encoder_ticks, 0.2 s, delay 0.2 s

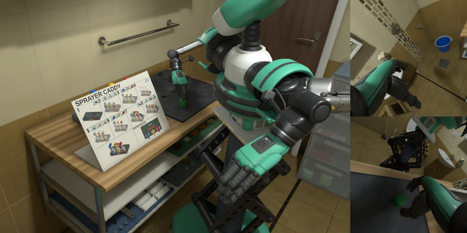R joints 87 138 -114 114 116 -82 -125, 66 -475 78, -2 0 -100, -1 100 0, 57, tips 15 11 125, 24 83 126, 6 82 125, -10 40 66, -21 39 60. L joints 75 132 -56 132 109 -59 6, 301 438 335, -1 0 -100, -100 0 1, 96, tips 15 12 123, 21 -106 124, 4 -106 125, -12 -107 122, -28 -104 102. Torso joints 296. Base. Camera 635 823 797, -33 -79 -52, -93 36 4
3041,3615,757,3339,3373,1116,629,57,15,11,125,24,83,126,6,82,125,-10,40,66,-21,39,60,2898,3546,1410,3552,3285,1381,2116,96,15,12,123,21,-106,124,4,-106,125,-12,-107,122,-28,-104,102,296,0,0,2048

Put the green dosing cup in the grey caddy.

3057,3587,695,3303,3363,1152,603,44,15,16,125,24,75,126,6,74,125,-10,40,66,-21,39,60,2898,3547,1410,3551,3285,1382,2116,96,15,12,123,21,-106,124,4,-106,125,-12,-107,122,-28,-104,102,296,0,0,2048
